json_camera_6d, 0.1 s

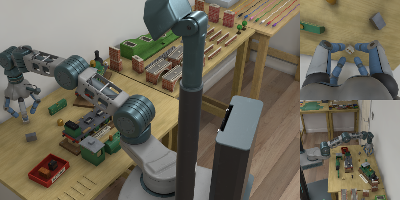R -521 50 1702, 1 80 60, -93 22 -28, 44, tips 0 -32 157, 32 0 158, 0 31 157, -32 0 158. Base. Camera 1121, -1 -80 -60
{"arm": {"position": [-0.521, 0.050, 1.702], "rotation": [0.358, 0.556, -0.750, -0.934, 0.222, -0.281], "gripper": 0.044, "thumb": [0.000, -0.032, 0.157], "index": [0.032, 0.000, 0.158], "middle": [0.000, 0.031, 0.157], "ring": [-0.032, 0.000, 0.158]}, "base": [0.000, 0.000, 0.000]}

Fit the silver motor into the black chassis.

{"arm": {"position": [-0.522, 0.051, 1.703], "rotation": [0.357, 0.561, -0.747, -0.934, 0.221, -0.281], "gripper": 0.044, "thumb": [0.000, -0.032, 0.157], "index": [0.032, 0.000, 0.158], "middle": [0.000, 0.032, 0.157], "ring": [-0.032, 0.000, 0.158]}, "base": [0.000, 0.000, 0.000]}
